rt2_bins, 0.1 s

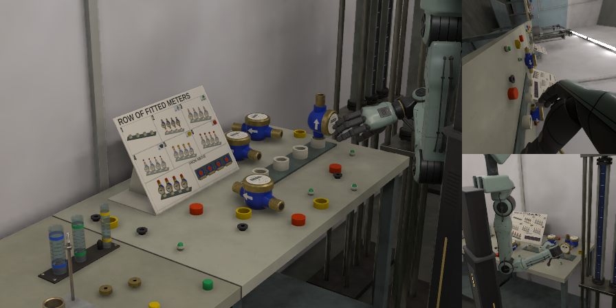R 425 9 93, 67 35 -65, -19 93 31, 104, tips 19 -5 149, 28 118 150, 5 117 150, -16 118 145. Base. Camera -1325 1572 941, 79 -49 -37, -53 -85 0

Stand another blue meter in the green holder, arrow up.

0 134 136 129 124 135 128 24 128 128 128 128 128 128 128 128 128 128 128 128 128 128 128
